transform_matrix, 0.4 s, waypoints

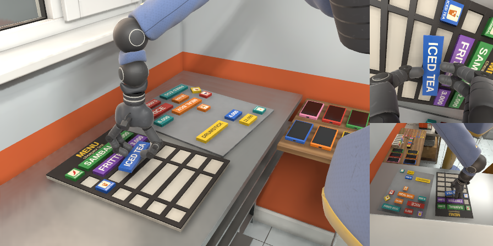R 371 -720 51, 5 -2 -100, 83 -55 5, 32, tips 0 -28 159, 15 27 160, -15 27 160. Base. Camera 494 177 661, -26 -83 -49, -95 30 0
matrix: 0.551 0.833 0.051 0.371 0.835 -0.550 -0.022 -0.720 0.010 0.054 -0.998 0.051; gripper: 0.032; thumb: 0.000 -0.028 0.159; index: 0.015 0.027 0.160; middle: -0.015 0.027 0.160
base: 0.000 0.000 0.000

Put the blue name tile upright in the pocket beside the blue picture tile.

matrix: 0.707 0.705 0.052 0.396 0.707 -0.707 -0.025 -0.715 0.019 0.054 -0.998 0.051; gripper: 0.017; thumb: 0.000 -0.023 0.156; index: 0.015 0.022 0.159; middle: -0.015 0.023 0.159
